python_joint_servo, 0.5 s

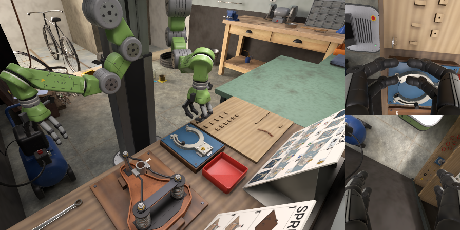R joints 92 -29 61 84 111 158 -10, 69 -525 845, 0 0 -100, 87 50 0, 126, tips 18 -74 147, 18 74 147, -18 74 147, -18 -74 147. L joints -32 -15 68 61 119 149 -26, 427 -20 872, 1 -1 -100, 100 6 1, 13, tips 19 15 130, 18 -14 130, -18 -14 131, -18 14 130. Torso joints 679. Base. Camera 838 -564 1365, -59 57 -58, 69 72 1
right.servo_j([1.605, -0.507, 1.062, 1.472, 1.945, 2.751, -0.183])
right.gripper.move(0.126)
right.move_thumb(0.018, -0.074, 0.147)
right.move_index(0.018, 0.074, 0.147)
right.move_middle(-0.018, 0.074, 0.147)
right.move_ring(-0.018, -0.074, 0.147)
left.servo_j([-0.557, -0.268, 1.195, 1.068, 2.073, 2.609, -0.455])
left.gripper.move(0.013)
left.move_thumb(0.019, 0.015, 0.130)
left.move_index(0.018, -0.014, 0.130)
left.move_middle(-0.018, -0.014, 0.131)
left.move_ring(-0.018, 0.014, 0.130)
torso.move(0.679)
base.move(0.000, 0.000, 0.000)

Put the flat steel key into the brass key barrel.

right.servo_j([1.604, -0.506, 1.060, 1.474, 1.946, 2.750, -0.181])
left.servo_j([-0.451, -0.484, 1.253, 1.193, 2.095, 2.575, -0.599])
left.move_index(0.018, -0.015, 0.130)
